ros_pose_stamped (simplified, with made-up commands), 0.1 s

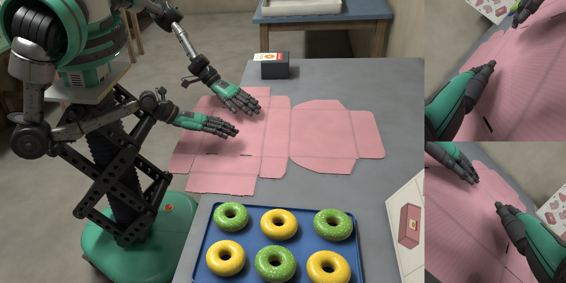R 368 -104 813, 21 2 -98, 96 18 21, 28, tips 56 104 74, 27 141 99, 5 152 104, -17 143 99, -40 122 85. L 429 95 788, 24 -10 -96, -83 50 -26, 27, tips 56 -104 75, 26 -141 100, 4 -151 104, -18 -144 98, -40 -120 89. Base. Camera 625 -990 1442, -21 80 -56, 98 19 -10
right_pose: {position: {x: 0.3682, y: -0.1041, z: 0.8127}, orientation: {x: 0.636, y: 0.764, z: 0.077, w: 0.073}}
right_gripper: {position: 0.0275}
right_thumb: {thumb_x: 0.0556, thumb_y: 0.1039, thumb_z: 0.0742}
right_index: {index_x: 0.0273, index_y: 0.1411, index_z: 0.0993}
right_middle: {middle_x: 0.0048, middle_y: 0.1517, middle_z: 0.1037}
right_ring: {ring_x: -0.0170, ring_y: 0.1433, ring_z: 0.0989}
right_little: {little_x: -0.0396, little_y: 0.1224, little_z: 0.0848}
left_pose: {position: {x: 0.4290, y: 0.0950, z: 0.7875}, orientation: {x: -0.491, y: 0.861, z: -0.103, w: 0.083}}
left_gripper: {position: 0.0274}
left_thumb: {thumb_x: 0.0559, thumb_y: -0.1037, thumb_z: 0.0747}
left_index: {index_x: 0.0262, index_y: -0.1410, index_z: 0.1002}
left_middle: {middle_x: 0.0039, middle_y: -0.1512, middle_z: 0.1044}
left_ring: {ring_x: -0.0181, ring_y: -0.1440, ring_z: 0.0983}
left_little: {little_x: -0.0399, little_y: -0.1202, little_z: 0.0886}
base: {forward: 0.0000, left: 0.0000, turn_left: 0.000}

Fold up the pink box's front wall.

right_pose: {position: {x: 0.3351, y: -0.0808, z: 0.8384}, orientation: {x: 0.651, y: 0.757, z: 0.034, w: 0.041}}
right_gripper: {position: 0.0290}
right_thumb: {thumb_x: 0.0557, thumb_y: 0.1036, thumb_z: 0.0742}
right_index: {index_x: 0.0267, index_y: 0.1426, index_z: 0.0973}
right_middle: {middle_x: 0.0044, middle_y: 0.1529, middle_z: 0.1017}
right_ring: {ring_x: -0.0178, ring_y: 0.1446, ring_z: 0.0973}
right_little: {little_x: -0.0400, little_y: 0.1225, little_z: 0.0847}
left_pose: {position: {x: 0.4358, y: 0.0800, z: 0.7951}, orientation: {x: -0.414, y: 0.904, z: -0.079, w: 0.064}}
left_gripper: {position: 0.0283}
left_thumb: {thumb_x: 0.0556, thumb_y: -0.1033, thumb_z: 0.0754}
left_index: {index_x: 0.0266, index_y: -0.1419, index_z: 0.0984}
left_middle: {middle_x: 0.0045, middle_y: -0.1529, middle_z: 0.1023}
left_ring: {ring_x: -0.0180, ring_y: -0.1444, ring_z: 0.0978}
left_little: {little_x: -0.0405, little_y: -0.1222, little_z: 0.0856}
base: {forward: 0.0000, left: -0.0001, turn_left: 0.000}
